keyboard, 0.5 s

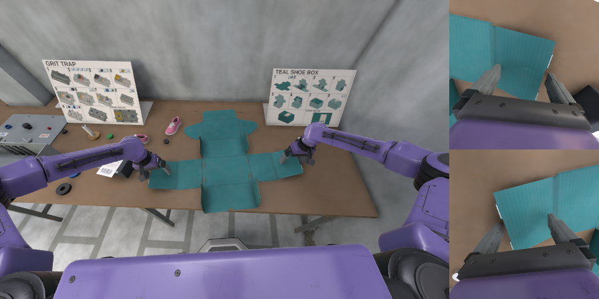R 326 695 401, -11 99 -2, -99 -11 -10, 94. L -309 696 336, 12 99 1, -99 12 -10, 94. Base. Head -3 56. Camera 1537, 0 83 56, 100 0 0

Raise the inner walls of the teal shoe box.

R> a48 r63 s5 j5 L> d47 r64 w5 i1 l5
